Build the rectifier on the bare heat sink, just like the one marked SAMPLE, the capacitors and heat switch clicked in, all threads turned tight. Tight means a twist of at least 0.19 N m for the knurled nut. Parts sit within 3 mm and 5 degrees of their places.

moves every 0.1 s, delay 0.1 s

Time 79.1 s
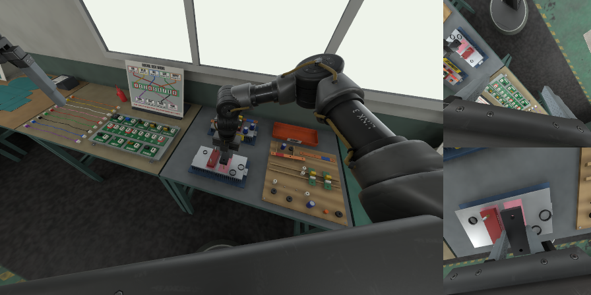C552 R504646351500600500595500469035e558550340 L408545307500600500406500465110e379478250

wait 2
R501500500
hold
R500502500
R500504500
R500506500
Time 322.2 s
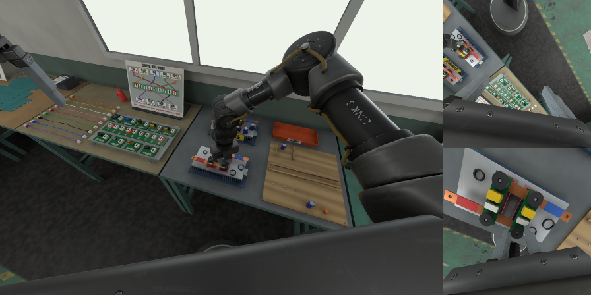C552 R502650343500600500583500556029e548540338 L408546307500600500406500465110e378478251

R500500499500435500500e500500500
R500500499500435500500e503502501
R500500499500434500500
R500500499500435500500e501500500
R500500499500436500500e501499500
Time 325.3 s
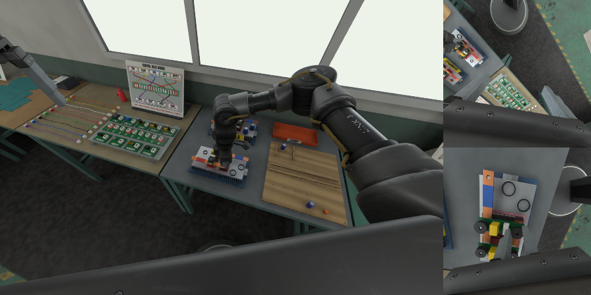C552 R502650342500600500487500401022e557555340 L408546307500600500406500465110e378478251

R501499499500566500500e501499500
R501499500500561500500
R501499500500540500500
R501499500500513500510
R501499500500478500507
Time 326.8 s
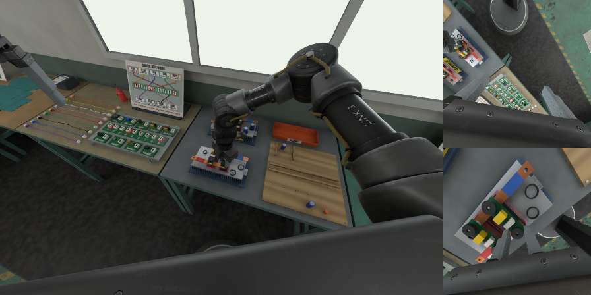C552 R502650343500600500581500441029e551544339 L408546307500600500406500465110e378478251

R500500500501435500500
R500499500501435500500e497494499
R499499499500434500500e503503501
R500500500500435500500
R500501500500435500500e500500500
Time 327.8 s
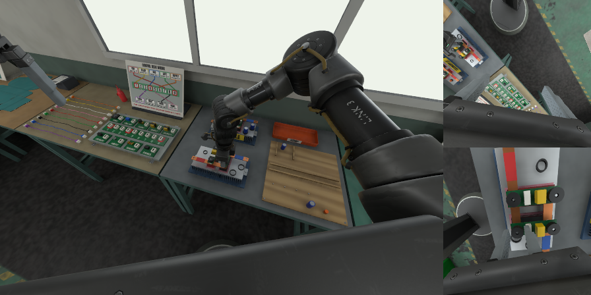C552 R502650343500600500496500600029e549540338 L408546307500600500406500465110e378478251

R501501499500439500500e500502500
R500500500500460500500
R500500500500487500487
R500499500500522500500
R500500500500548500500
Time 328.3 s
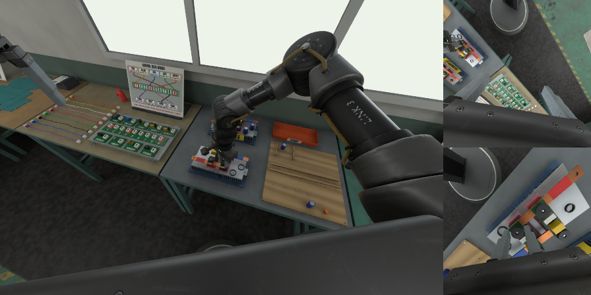C552 R502650343500600500437500577029e550541338 L408546307500600500406500465110e378478251

R500500501500562500500
R501500501500565500500
R501500501500565500500
R501500501500565500500
R501500501500565500500
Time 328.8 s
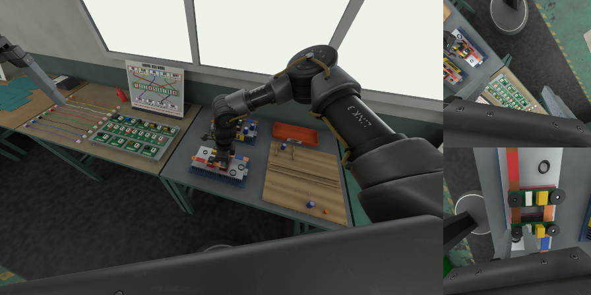C552 R502649343500600500536500593022e554549340 L408546307500600500406500465110e378478251

R501500501500566500500e507514500
R501500500500565500500
R501500500500565501500
R501500500500565501500e506509500
R501500500500564500500e500500500
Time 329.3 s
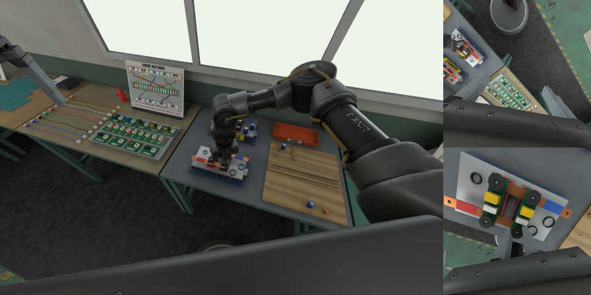C552 R502649343500600500600500508022e557556340 L408546307500600500406500465110e378478251

R501500500500565500500
R502500500500565500500e501497500
R501500500500565500500
R501500500500565500500e499496500
R501500500500565500500
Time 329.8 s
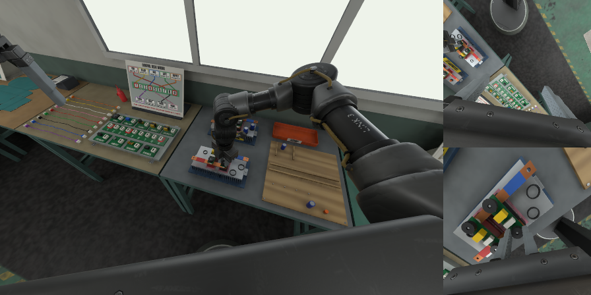C552 R502650343500600500550500413022e557556340 L408546307500600500406500465110e378478251

R501500499500564500500e500499500
R501500499500565500500e500499500
R501500499500565500500e499496500
R501500499500565500500e500499500
R501500499500561500500
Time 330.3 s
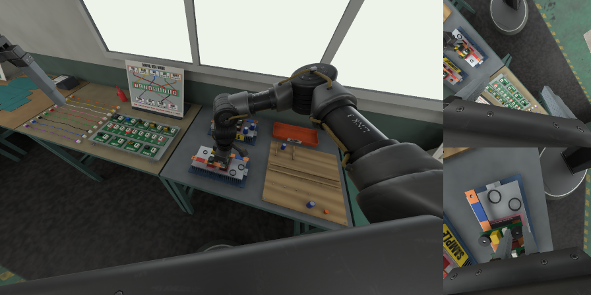C552 R502650342500600500444500417022e557555340 L408546307500600500406500465110e378478251

R501499500500540500500
R501499500500517500500
hold
hold
hold
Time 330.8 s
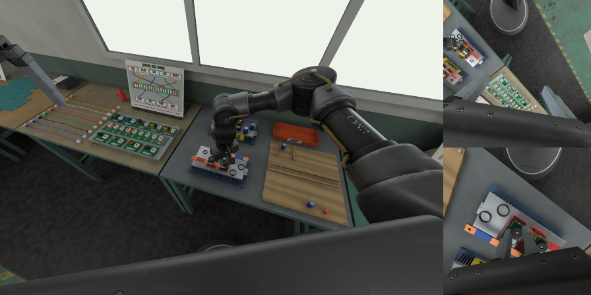C552 R502649342500600500412500452022e558557340 L408545307500600500406500465110e378478251

R501499500500475500510e499493500
R501499500500450500507
R501499501500436500500e494483501
R501499501500434500500
R501500501500433500500
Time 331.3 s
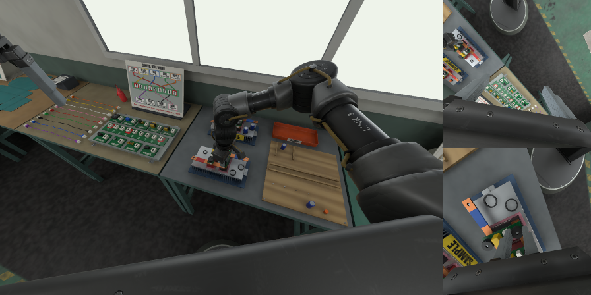C552 R502650343500600500469500405022e556552340 L408546307500600500406500465110e378478251

R501500501500434500500e493484499
R500499500500434500500
R500499500500434500500
R499499500500435500500
R499500501500435500500e491484498
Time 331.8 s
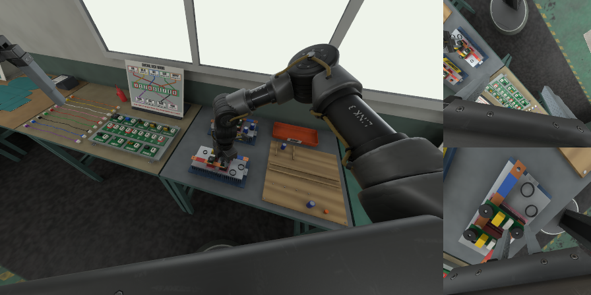C552 R502649343500600500574500432029e552545339 L408545307500600500406500465110e378478251

R499500500500436500500
R500500500501436500500
R500500500501435500500e497494499
R500500500500435500500e500499500
R500500499500435500500e500500500
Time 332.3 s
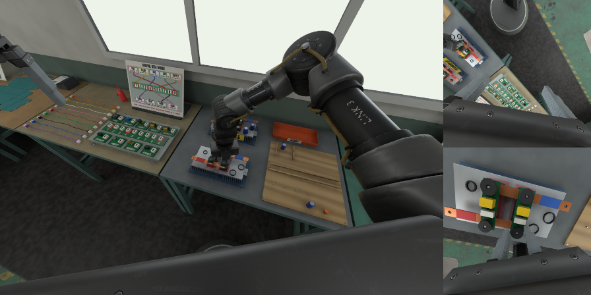C552 R502650343500600500593500537029e549540338 L408546307500600500406500465110e378478251

R499500499500435500500e500500500
R499500499500434500500
R500500499500436500500e500501500
R500499499500436500500e500501500
R500499499500435500500e504503501
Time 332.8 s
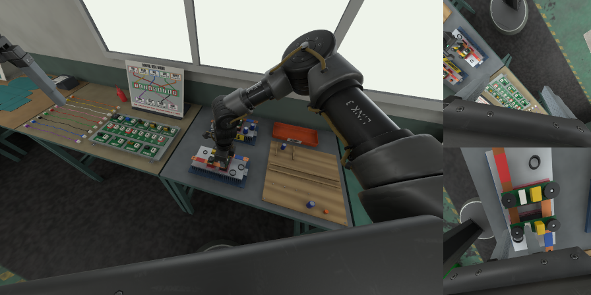C552 R502650343500600500508500600029e549540338 L408546307500600500406500465110e378478251

R501500500500435500500e500501500
R501500499500439500500e501501500
R500500499500460500500
R500500500500487500488
R500500500500522500500
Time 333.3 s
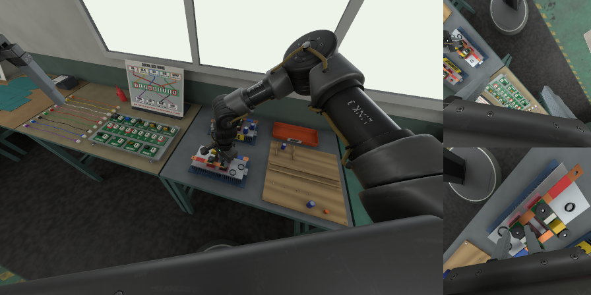C552 R502649342500600500435500576029e549540338 L408545307500600500406500465110e378478251

R500500500500548500500
R500500501500561500500
R500500500500564500500
R500500501500565500500
R501500501500565500500
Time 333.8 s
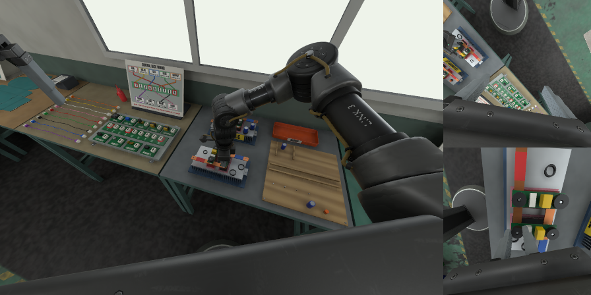C552 R502649343500600500525500597022e553547339 L408545307500600500406500465110e378478251

R501500501500566501500
R501500501500566501500e508512502
R501500501500565500500
R501500501500565500500
R501500500500564500500
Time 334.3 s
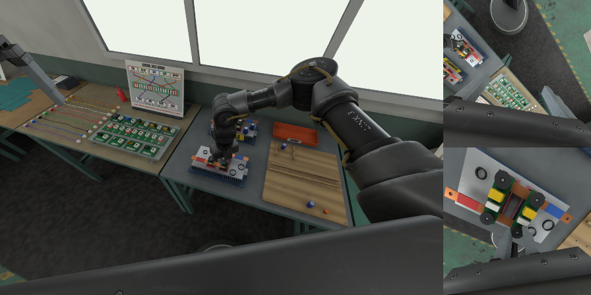C552 R502649343500600500598500518022e556554340 L408545307500600500406500465110e378478251

R501500500500564500500e501503500
R501500500500564500500
R502500500500562500500e498496501
R501500500500549500500
R500500500500478500500e498497500
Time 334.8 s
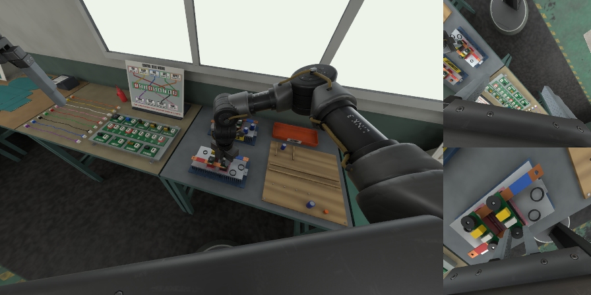C552 R502649343500600500567500426025e557555340 L408545307500600500406500465110e378478251

hold
hold
hold
hold
R500500498500504500490
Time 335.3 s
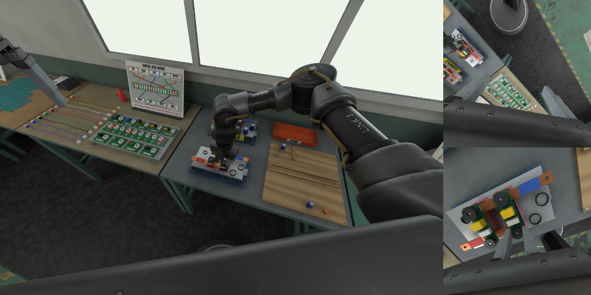C552 R502650343500600500588500453022e557555340 L408546307500600500406500465110e378479251

R500500498500509500490
R499499498500513500490
R499499498499514500500e498496500
R500499499500499500500e500501500
Re501502500
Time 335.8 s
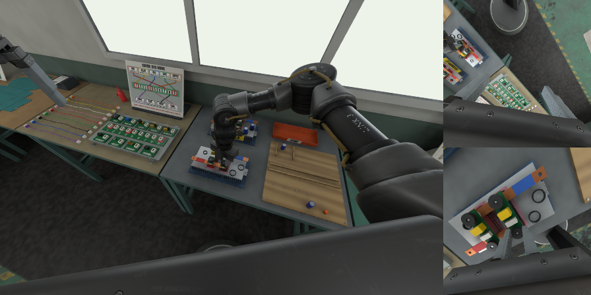C552 R502650343500600500582500443022e556555340 L408546307500600500406500465110e378479251

R500499499500496500500
hold
hold
R500500499500500500510
hold
hold
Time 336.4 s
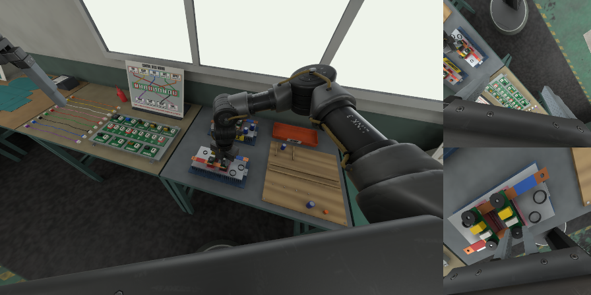C552 R502650343500600501584500445029e557556340 L408546307500600500406500465110e378479251

hold
hold
R501495501
R502489501
R510484505
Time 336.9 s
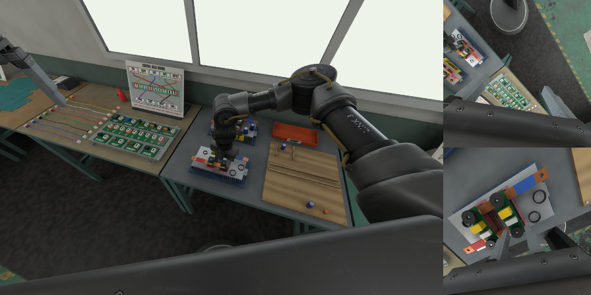C552 R502648343500600501584500445032e557555340 L408546307500600500406500465110e378479251

R522484510e519478500
R536490517e530479500
R547498522500500500504e537487498
R552506524e543499497
R552512524e542502496
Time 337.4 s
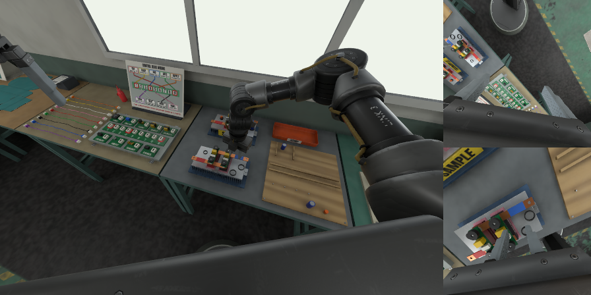C552 R520645352500600501584500445036e573548340 L408546307500600500406500465110e378478251

R551513524
R550514524
R551513524
R551513524500500500500
R552513524
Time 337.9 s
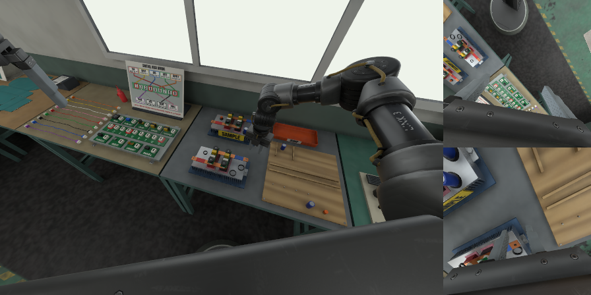C552 R546652364500600500584500445036e590551336 L408546307500600500406500465110e378479251

R551514525
R551514525
R551513524
R550513523e511506496
R550514523500500500500
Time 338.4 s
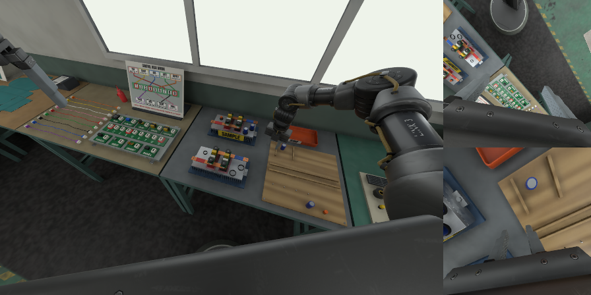C552 R571659376500600500584500445036e599555333 L408546307500600500406500465110e377479251

R543513521
R537513518e500518499
R526512513e498517500
R515510507e497513501
R506506503
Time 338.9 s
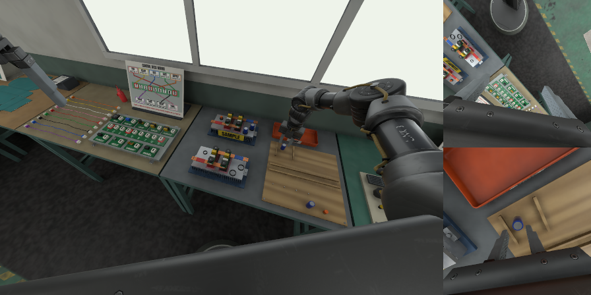C552 R587665383500600499584500445036e598562332 L408546307500600500406500465110e377479251

hold
hold
hold
hold
R500506500
R500511500
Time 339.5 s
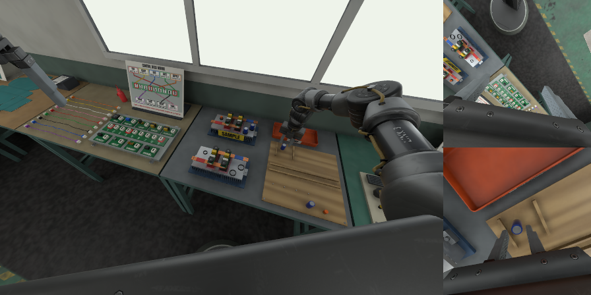C552 R588666384500600500584500445036e598563332 L408546307500600500406500465110e378479251

R500514499
R500513500
R500509500
R500505500
hold
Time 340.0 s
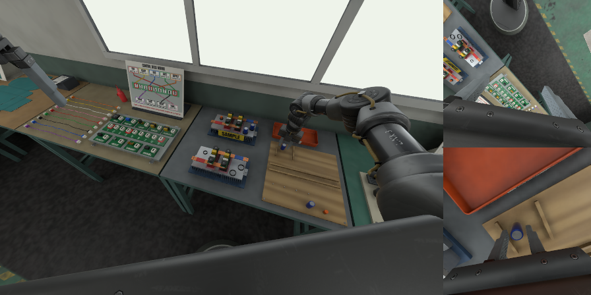C552 R588671384500600500584500445036e596567332 L408546307500600500406500465110e378479251

hold
R500499500500500500464
hold
hold
R500500500
hold
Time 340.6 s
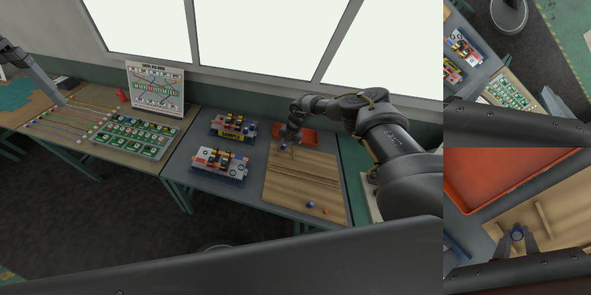C552 R588672384500600500584500445023e596567332 L408546307500600500406500465110e378479251

hold
R499499500
R498494499
R495487497500501500500
R486479491500504500500
R475475483500506500500
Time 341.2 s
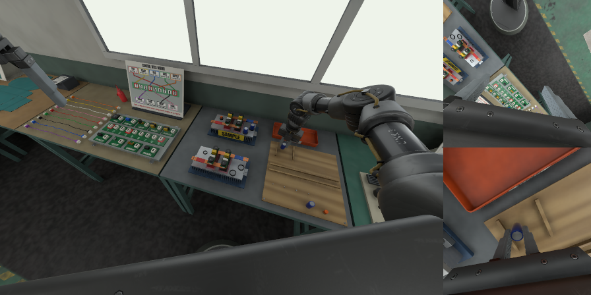C552 R585667382500600500583500444023e599564332 L408546307500600500406500465110e378479251

R463474477500509500500
R457479473500511500500
R453483471499512500500
R451485470499512500500e494491502
R451486469499512501500
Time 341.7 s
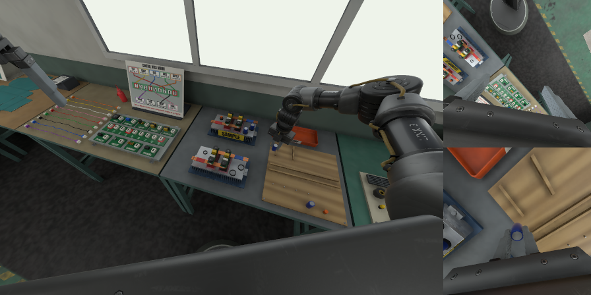C552 R564657369500600501571500430023e601557332 L408546307500600500406500465110e378479251

R451487469499512501500
R451487469499512500500
R452487470499512500500
R451487469500512500500
R451487469500512500500e466491511
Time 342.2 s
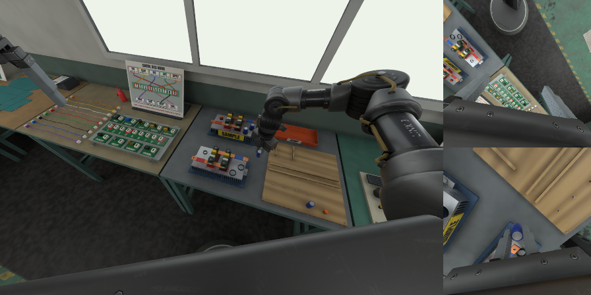C552 R540650354500600500555500416023e592556335 L408546307500600500406500465110e378479251

R451488469499512500500e461486511
R451490470499512500500e457488510
R454496471499511500500e459497507
R459503475500510500500e459497505
R472515482500507500500e467503503
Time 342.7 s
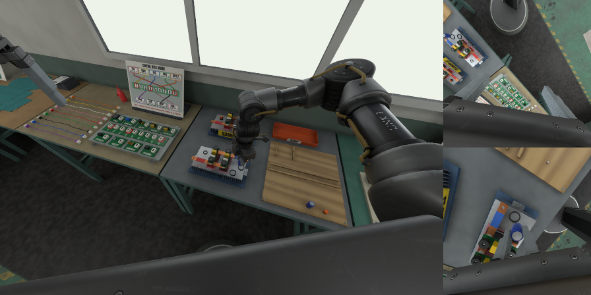C552 R517647340500600500538500407023e572553340 L408546307500600500406500465110e378479251

R484522490500504501500
R494522496500502501500
R499516498
R501508500
hold
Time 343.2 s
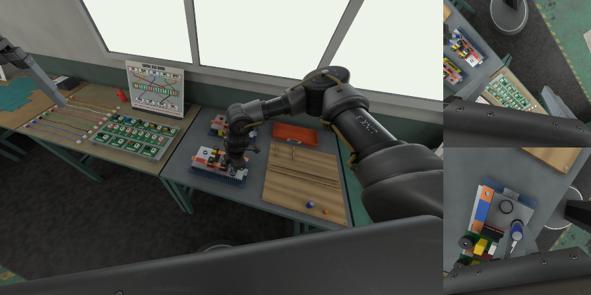C552 R513656337500600500534500406023e566558340 L408546307500600500406500465110e377479251

hold
hold
hold
R500500500
R499501500
R499504499
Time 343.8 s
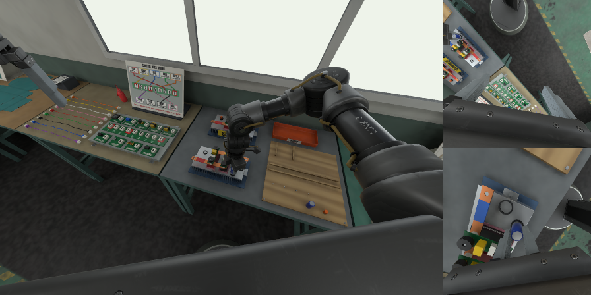C552 R513656337500600500534500406023e566558340 L408546307500600500406500465110e378479251

R499506499
R500507500
R500507501
R500508500
R500508500
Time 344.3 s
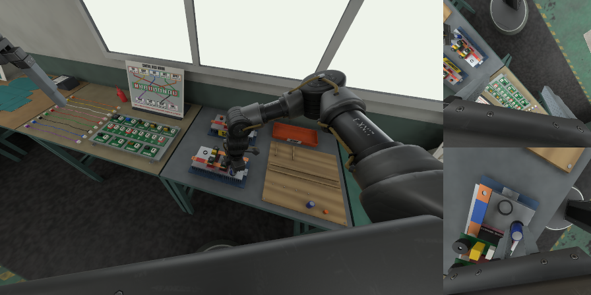C552 R512658337500600500534500406023e565560340 L408546307500600500406500465110e378479251

R500509500
R500510500
hold
R500510500
hold
